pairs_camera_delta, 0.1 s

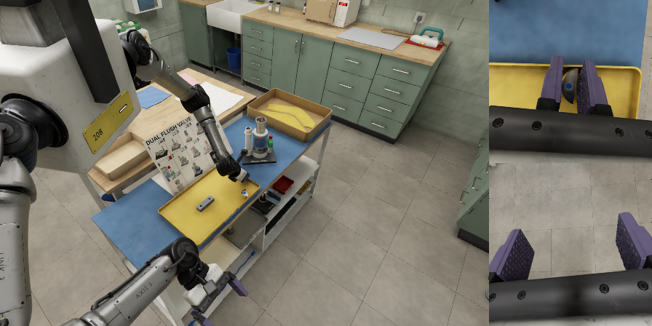R -39 347 632, 67 74 5, -58 56 -59, 94. L 0 63 1332, 45 27 85, 68 50 -53, 19. Base. Camera 1012, 0 -72 -69

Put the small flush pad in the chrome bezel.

R: rotation rx=-0.2 ry=+0.0 rz=+0.0 | L: position x=+0 y=+0 z=+0 grip=-19 | base forward=+0 left=+0 turn_left=+0.0
